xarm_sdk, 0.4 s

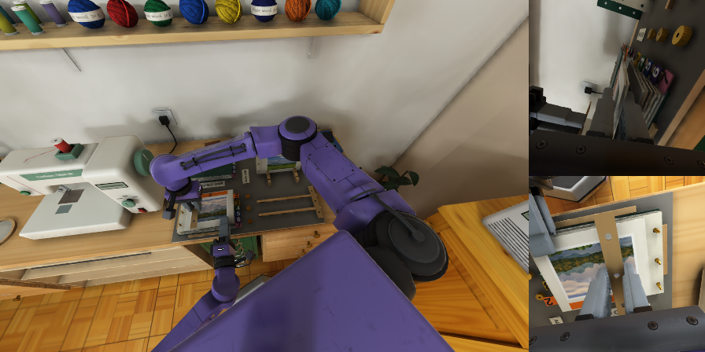R 477 26 864, 0 0 -100, 41 91 0, 20. L 395 -43 815, 92 -40 0, -4 -9 -100, 14. Base. Head -31 54. Camera 113 -38 1426, 50 -31 -81, -52 -85 0
right.set_servo_cartesian([477.4, 26.3, 864.0, 180.0, -0.2, 156.1])
right.set_gripper_position(181)
left.set_servo_cartesian([394.5, -42.8, 815.0, -90.0, -5.6, -113.7])
left.set_gripper_position(124)
base.move(0.0, 0.0, 0.0)
head.move(-31.3, 53.8)

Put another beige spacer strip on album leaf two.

right.set_gripper_position(106)
left.set_servo_cartesian([387.6, -51.4, 814.1, -89.9, -5.5, -113.8])
